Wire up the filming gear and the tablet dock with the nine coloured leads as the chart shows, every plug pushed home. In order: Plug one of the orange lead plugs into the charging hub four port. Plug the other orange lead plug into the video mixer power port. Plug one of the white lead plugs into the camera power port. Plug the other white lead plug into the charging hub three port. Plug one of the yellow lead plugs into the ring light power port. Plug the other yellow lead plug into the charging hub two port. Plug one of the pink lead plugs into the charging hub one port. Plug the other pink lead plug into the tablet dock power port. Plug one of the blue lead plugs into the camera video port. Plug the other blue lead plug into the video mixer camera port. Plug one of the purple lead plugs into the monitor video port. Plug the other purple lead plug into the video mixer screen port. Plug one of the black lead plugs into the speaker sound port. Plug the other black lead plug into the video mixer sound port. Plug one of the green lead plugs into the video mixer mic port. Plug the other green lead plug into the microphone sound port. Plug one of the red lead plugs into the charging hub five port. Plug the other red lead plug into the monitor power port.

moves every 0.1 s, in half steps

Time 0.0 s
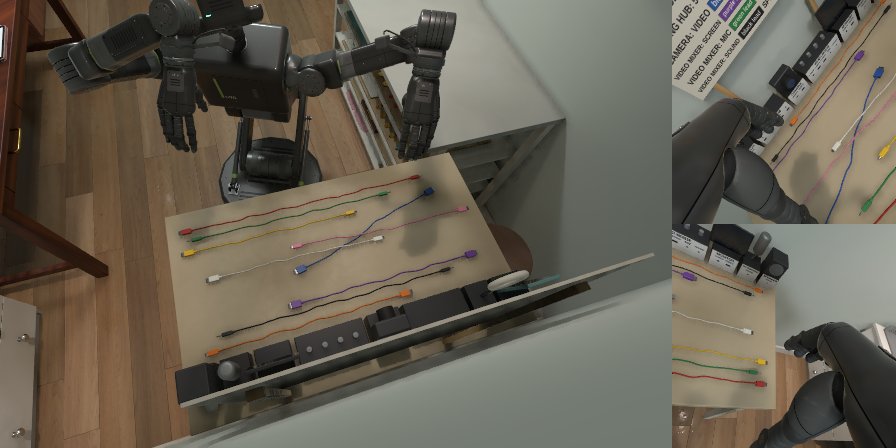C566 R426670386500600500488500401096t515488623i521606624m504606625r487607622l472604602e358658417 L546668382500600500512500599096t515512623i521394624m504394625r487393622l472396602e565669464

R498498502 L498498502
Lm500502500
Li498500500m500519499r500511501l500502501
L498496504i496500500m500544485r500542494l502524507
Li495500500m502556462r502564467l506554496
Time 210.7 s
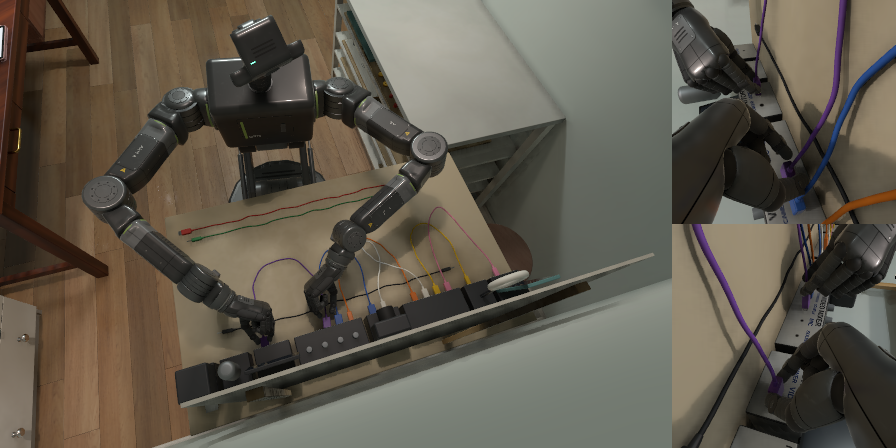C566 R462742277522563425596498527005t518533624i515562625m506545563r490543556l478542550e370701354 L500744294522563425596499527010t521473625i516439625m506456571r490460562l478461556e569694387

Lt493497499m500500502r500500502
Lm500500502r500500502l501500502
Lt498496499i500502500m500500502r500500502l501500502
Lt500496500i500504500
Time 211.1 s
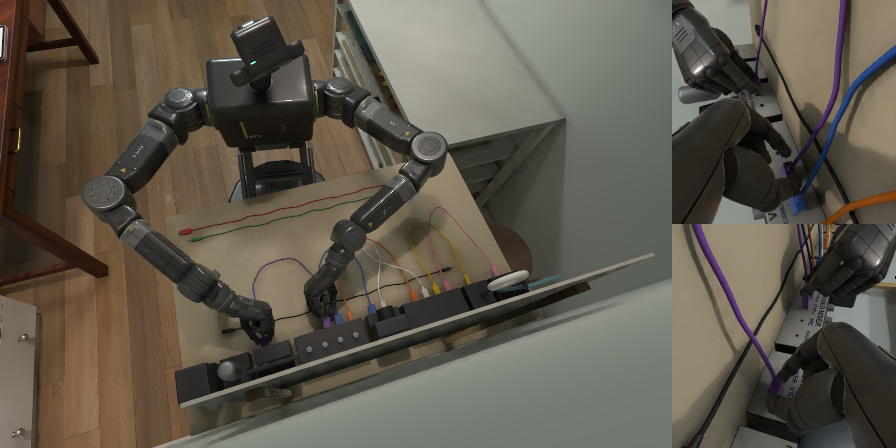C566 R462742277522563425596498527005t518533624i515562625m506545563r490543556l478542550e370701354 L500744294522563425596499527008t515469624i516437625m506457574r490460565l479461559e569694387

hold
Lt500497500i500505500
Lt500497500i501505500
Lt500497500
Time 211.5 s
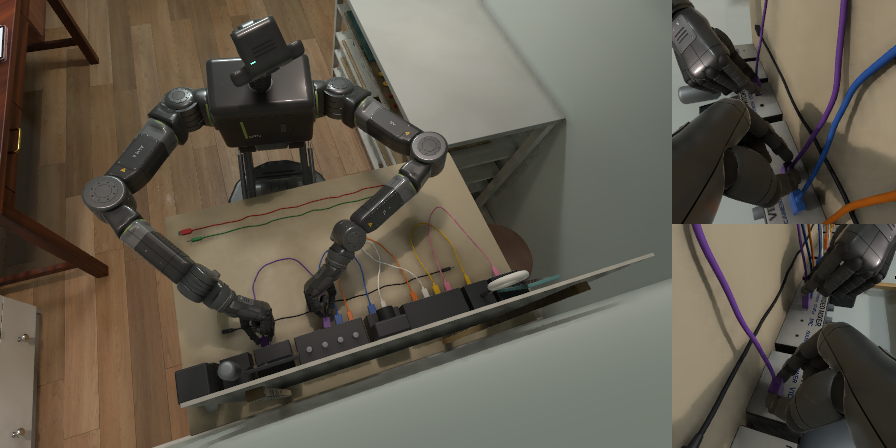C566 R461742277522563425596498527005t518533624i515562625m506545563r490543556l478542550e370701354 L500744294522563425596499527002t515466624i516442625m506456574r490460566l479461560e569694387

Lt500497500i501505500
Lt499496500i500505500
Li500505500
L502498498i500500499
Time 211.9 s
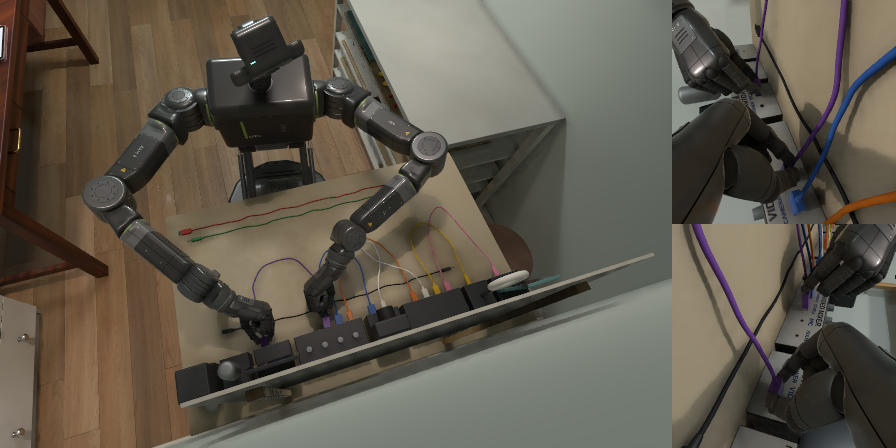C566 R461742277522563425596498527005t518533624i515562625m506545563r490543556l478542550e370701354 L500744295522563425596499527000t515463625i516446626m506456574r490460566l479461560e569694387

Lt500493498i501509497m500500499l500500499
Lt501487496i502515495m500500497r500500497l500500497
Lt502482493i504521492
Lm500500497r500500497
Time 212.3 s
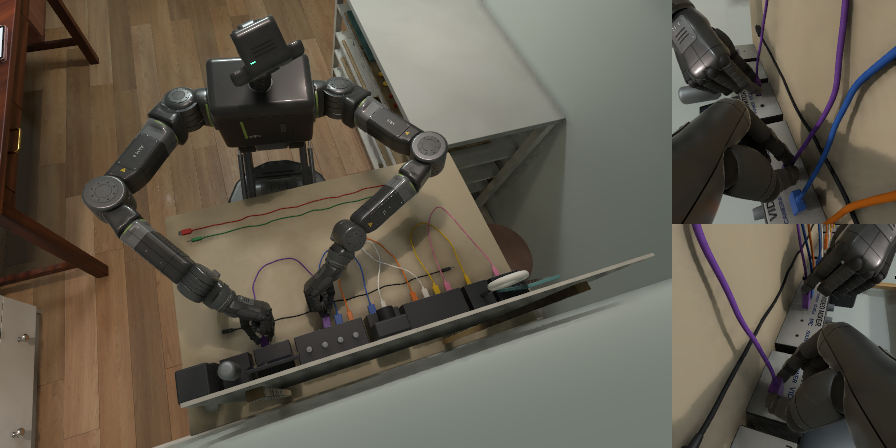C566 R461742277522563425596498527005t518533624i515562625m506545563r490543556l478542550e370701354 L500744294522563425596499527000t515462624i516446626m506456571r490460563l479461557e569694387

Lt502482493i504520491m500500497r500500497l501499498
L502498496m500500497l501499498
Li504521492m500500497r500500497l501499498
L504498496m500500497r500500497l500500498
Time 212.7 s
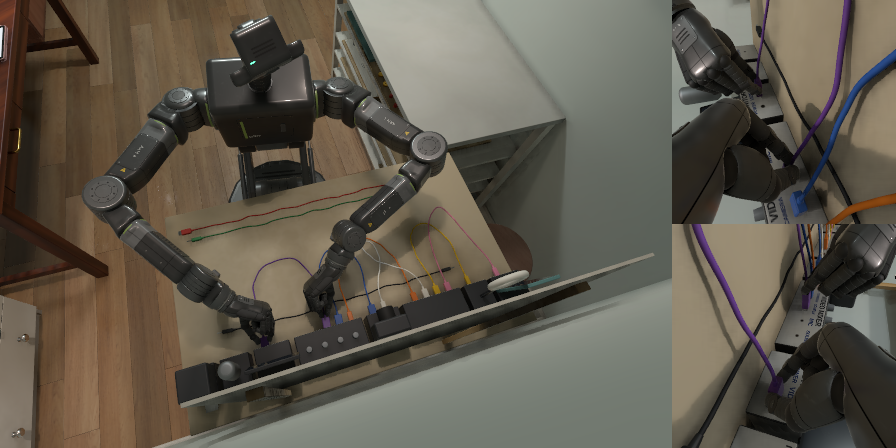C566 R461742277522563425596498527005t518533624i515562625m506545563r490543556l478542550e370701354 L500744294521563425596499527000t515461624i516446626m506456568r490460561l479460555e569694387

hold
L504498496m500500497r500499497l500500498
Lm500500497l500499498
L502498494
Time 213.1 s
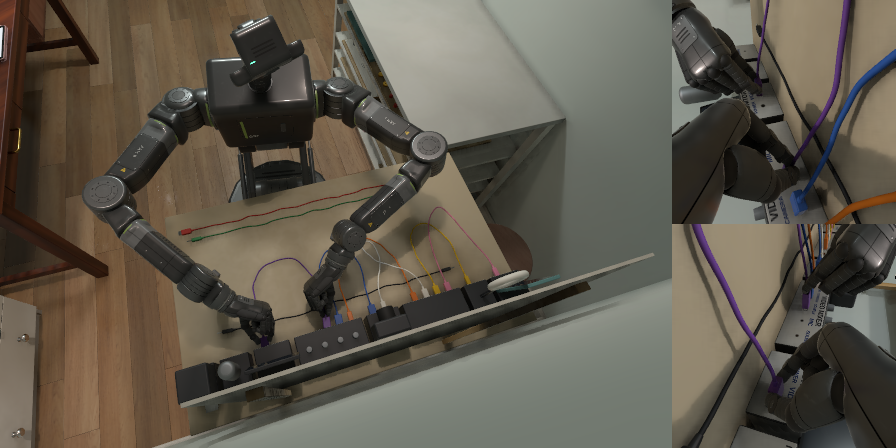C566 R461742277522563425596498527005t518533624i515562625m506545563r490543556l478542550e370701354 L500743294522563425596499527000t516463624i516448626m506456564r490459557l479459552e569694387

L500498494m500499498r500499499l500499499
L498498494l500499499
L498498494r499499499
L498498494r499499499
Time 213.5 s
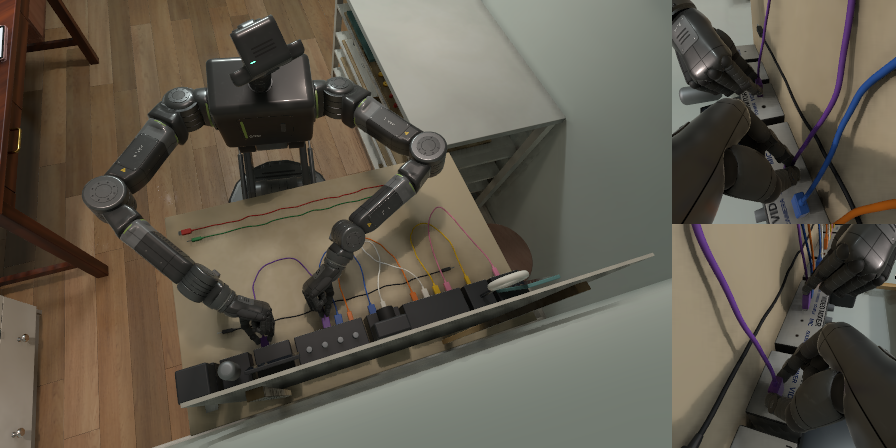C566 R461742277522563425596498527005t518533624i515562625m506545563r490543556l478542550e370701354 L499743294522563425596499527000t516463624i516448626m506455563r490458556l478458551e568694387

hold
hold
hold
Lt501483494i503517493m500500501
Lt500489497i501509497m500501505r500500503l500500502
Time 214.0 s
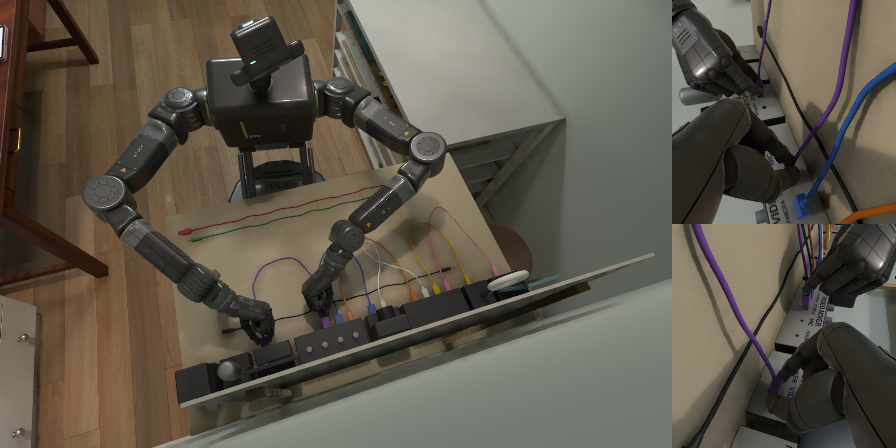C566 R461742277522563425596498527005t518533624i515562625m506545563r490543556l478542550e370701354 L499743294522563425596499527000t516463624i518448626m506455563r490458556l478458551e568694386

L502500494t500497499i500498499m500499507r500502508l501503505
Lt499500500i499493501m500501510l501503508
Lt499500500i499496499r500501504l501502506
Li499497499r500500502
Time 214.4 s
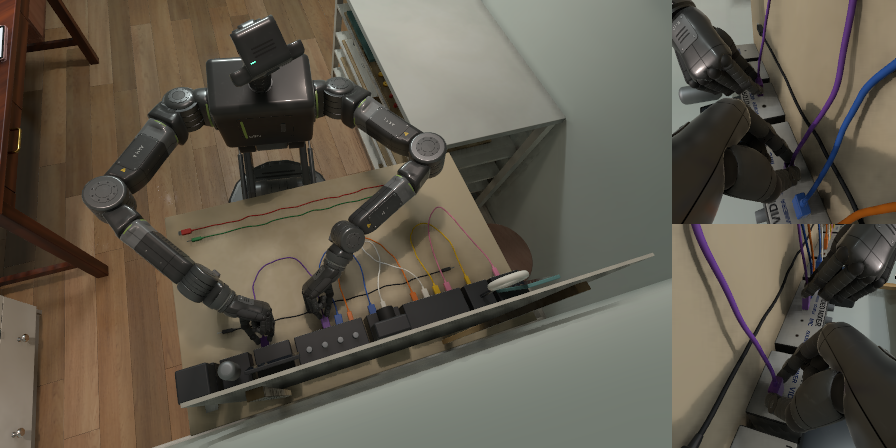C566 R462742277522563425596498527005t518533624i515562625m506545563r490543556l478542550e370701354 L499743293522563425596499527000t516463625i516443626m506457574r490460563l479461559e568694386

Li499500499r500500502
Ll500500501
Lt498499500r500500502
L502500500
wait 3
Lt498500499
hold
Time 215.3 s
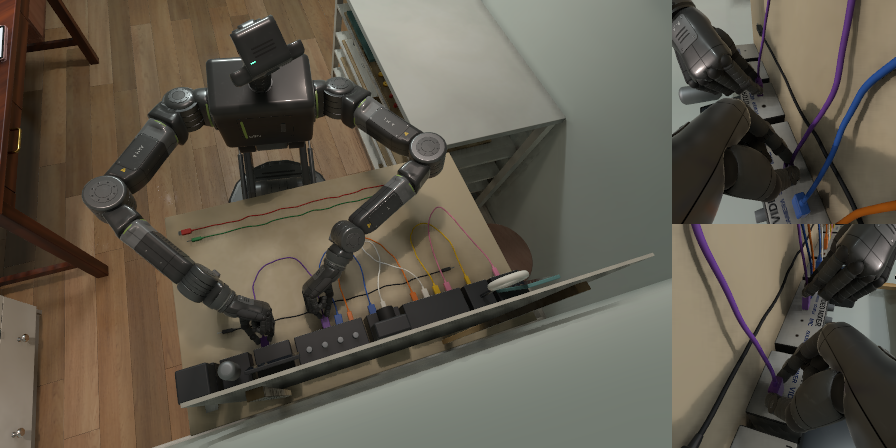C566 R461742277522563425596498527005t518533624i515562625m506545563r490543556l478542550e370701354 L499743294522563425596499527000t515462625i516443625m506457574r490460566l478461560e568694386

hold
Lt499499500
Lt500494498i501505498m500500499r500500499l501500499
Lt500491498i501508498m500500497r500500497l501500497
Lt501492498i501507498
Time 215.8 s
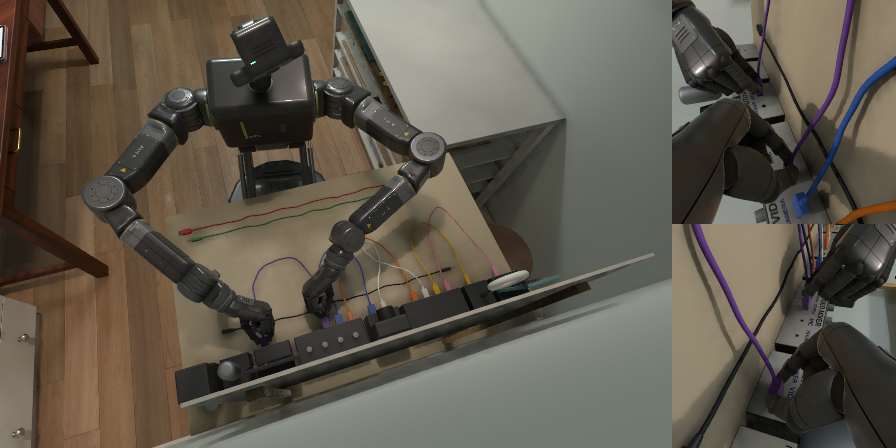C566 R461742277522563425596498527005t518533624i515562625m506545563r490543556l478542550e370701354 L499743293522563425596499527000t515462624i516443625m506456572r490460564l479461558e568694386

Lm500500497r500500497
Lm500500497r500500497l501500497
Lt500495498i501505498m500500497
L502500496t500496499i501504499m500500497r500500497l500500498
L504500492m500500497r500499498l500499499
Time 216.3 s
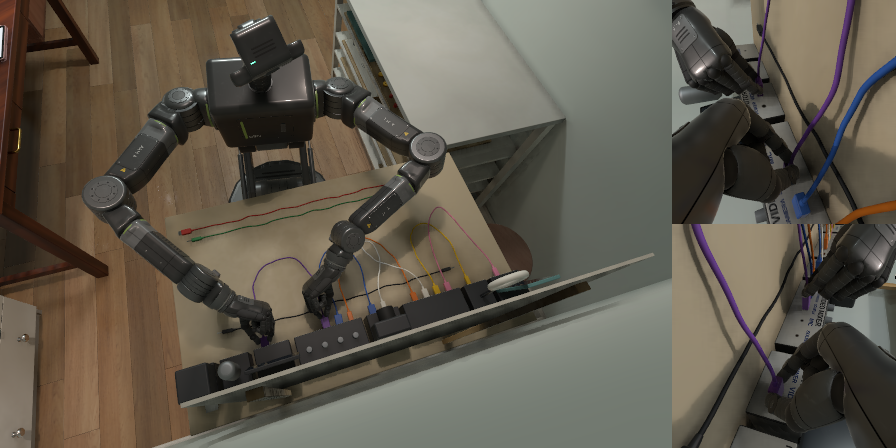C566 R461742277522563425596498527005t518533624i515562625m506545563r490543556l478542550e370701354 L499743293522563425596499527000t516461624i516443625m506456569r490460561l479461555e568694386

L506500488m500500499
L509500486r500499500
L509500486
L509502486
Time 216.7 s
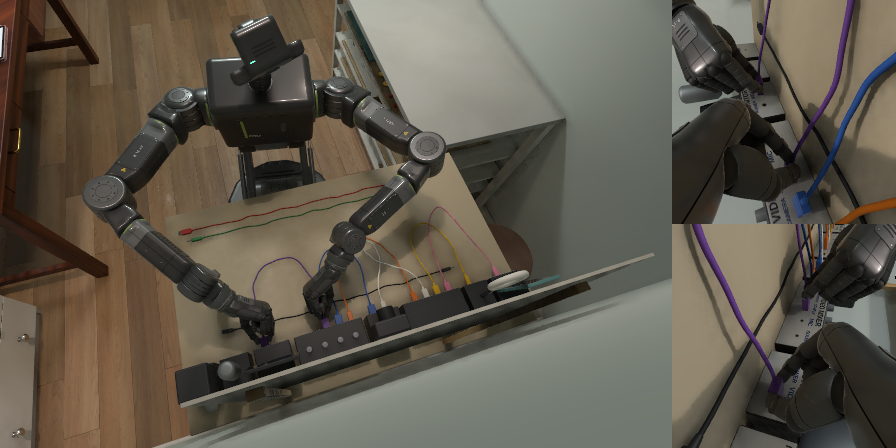C566 R461742278522562425596499527005t518533624i515562625m506545563r490543556l478542550e370701354 L500743293521563425596499527000t518461624i517443626m507456568r490459560l479460554e567693386

L509502486t498498499i500503499m500500501r500500501l500500501
L511502484i500502499
Lm500500502r500500502l500501502
Lt498496499i500503499
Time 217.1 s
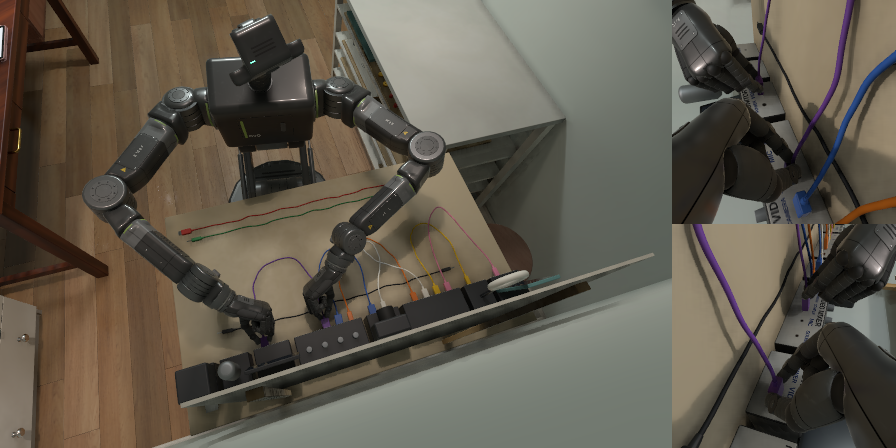C566 R461742278522562425596499527005t518533624i515562625m506545563r490543556l478542550e370701354 L500743292521563425596499527000t518462624i517444625m507456569r490459561l479460555e567693386

L511502486t498492498i500507498
Lt498488496i501512496m500500498r500499498l500499498
Lt499487495i502513495m500500497l501499498
Lt499489496i502511496r500500497l501499498
Lt499491497i501509497m500500497r500499497l500499498
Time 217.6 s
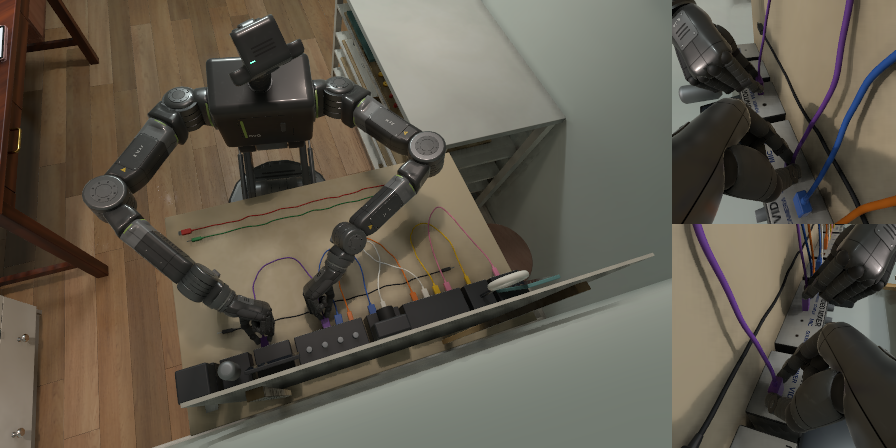C566 R461742278522562425596499527005t518533624i515562625m506545563r490543556l478542550e370701354 L500743292521563425596499526000t518462624i517444625m507456567r490458560l479460554e567693386

Lt498492498i500507498m500500497
Lr500499498l500500498
Lt498493498i500506498m500499498l500500499
Lt498494498i500505498m500499500
Lt498495499i500504499m500500502r499500501l500500501
Lt498496499i500503499m500501503r500501502l501501502
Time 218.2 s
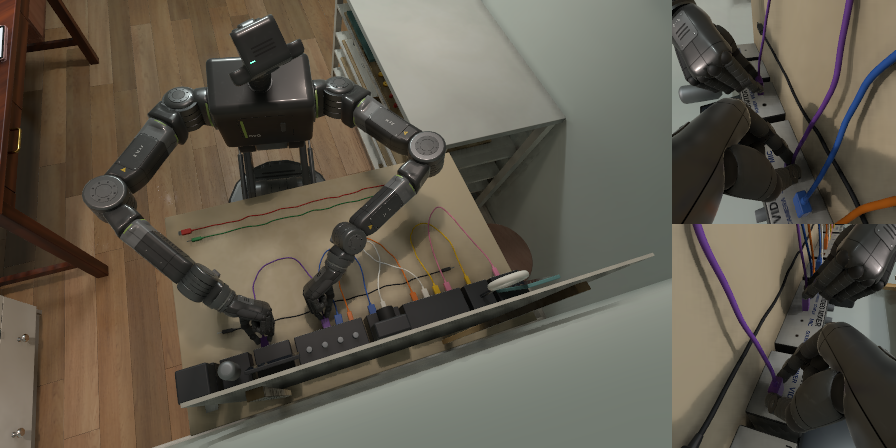C566 R461742278522562425596499527005t518533624i515562625m506545563r490543556l478542550e370701354 L500743292521563425596499526000t518462624i517444625m507455564r490458557l478459552e567693386

L502502496500500500500t498497499i500502499m500500502
L506502492t497501500i499499500m500500502r500500502l500500503
L504502492t498505500i499496500m500502505r500503504l500500503
L502500496t498506500i499495500r500501506l500501503
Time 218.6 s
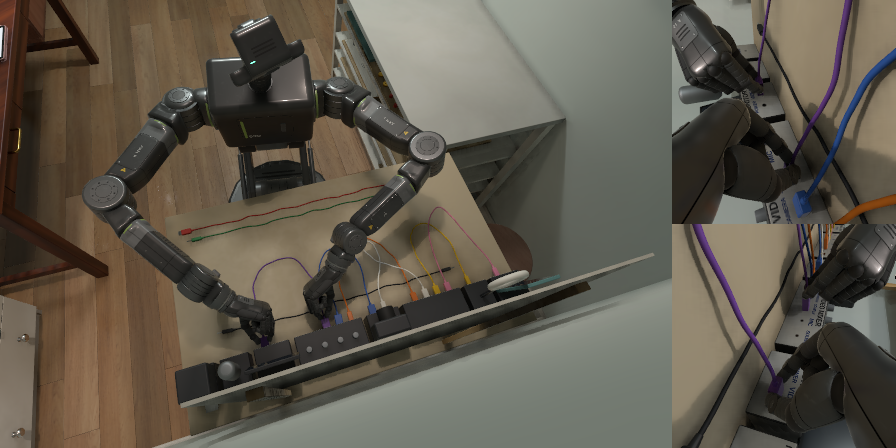C566 R461742278522563425596499527005t518533624i515562625m506545563r490543556l478542550e370701354 L500743293521563425597499526000t517462624i516444625m507456568r490459560l478460555e567693386

L500498500t498507500i499494500m500502504l500500502
L500496504t497507501i499494501m500500502r500499503l500500502
L500490506t497505500i499498500m500499502r500500502l500500502
L500480504t499501500
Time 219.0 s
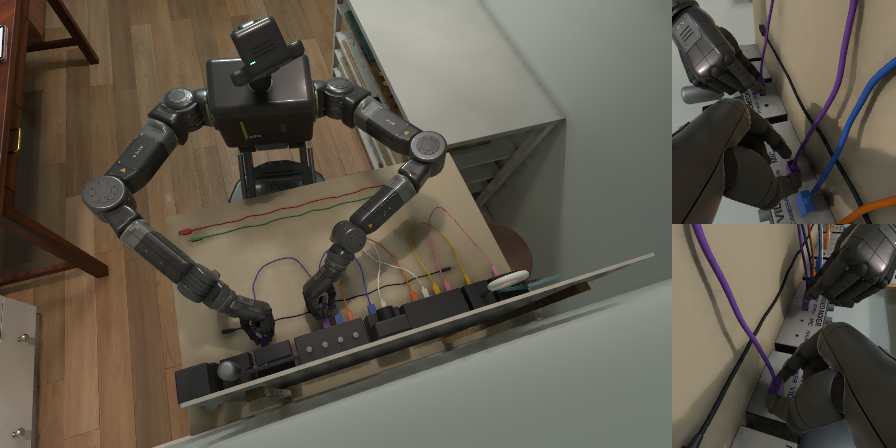C566 R462742277522563425596498527005t518533624i515562625m506545563r490543556l478542550e370701354 L499741293521563425596499526007t514470624i515438625m507457573r490460566l478460558e568693386

L506476504t500499500i500501500
L518482505t501498500m499499501
L530490507l501501501
L538498510
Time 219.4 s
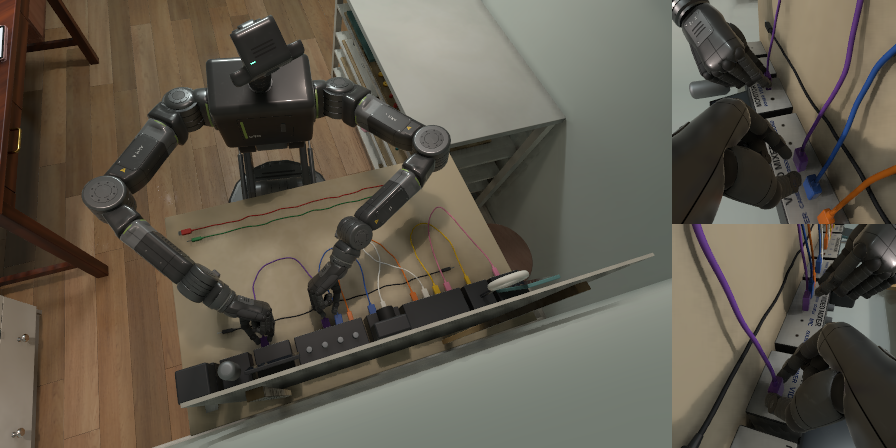C566 R462742277522563425596498527005t518533624i515562625m506545563r490543556l478542550e370701354 L504738294521563425596499526006t515468624i515438625m506457574r490460566l479461559e570690389

L536504509498498500500
L526512507
L514518505
L506520500
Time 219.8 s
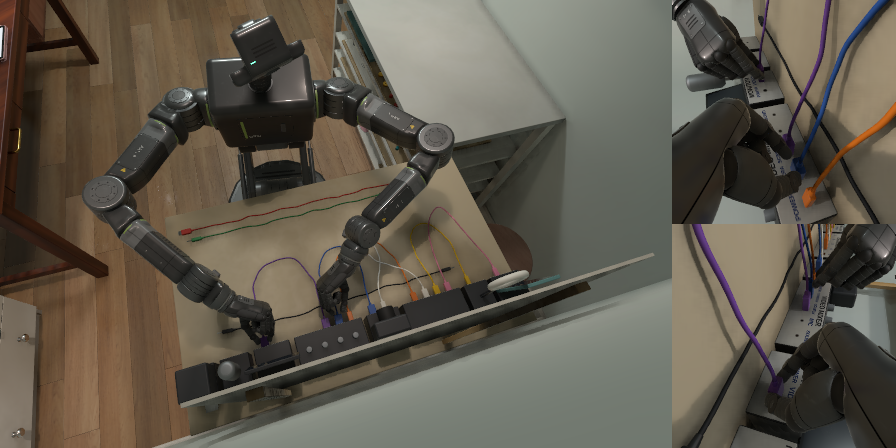C566 R462742277522563425596498527005t518533624i515562625m506545563r490543556l478542550e370701354 L509741296522562425596499527006t515468624i515438625m506456574r490460566l479461560e573692392

L500518500
L500512500
hold
hold
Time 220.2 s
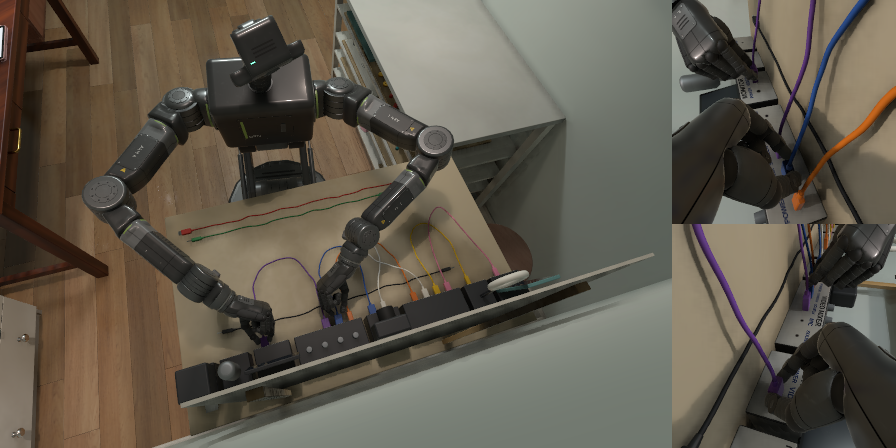C566 R462742277522563425596498527005t518533624i515562625m506545563r490543556l478542550e370701354 L508744296522562425596499527006t515468624i515438625m506456574r490460566l479461560e573694392

hold
L500500500t500495500i500505500
hold
L498500500
Lt500493498i501508498r500500499l500500499
